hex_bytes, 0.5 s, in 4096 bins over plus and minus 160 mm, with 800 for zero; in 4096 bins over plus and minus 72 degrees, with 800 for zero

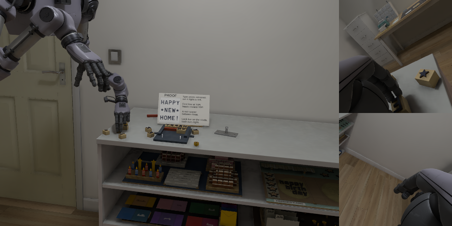R -247 213 1101, 0 100 0, 91 0 -42, 96, tips 15 -12 123, 26 105 124, 5 106 125, -16 106 122, -40 102 103. L -237 538 1654, 3 97 -22, -16 22 96, 29, tips 15 -24 124, 22 -68 125, 5 -68 126, -11 -40 66, -27 -38 60. Base. Camera 558, 1 26 97, 100 -4 0

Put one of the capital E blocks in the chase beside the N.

8008008008008008000008008008008008008008008008008008008008008008008037B16BD800800800DE280E7A07F07FF8217F38008287F18027FF7C18008007D2800800800
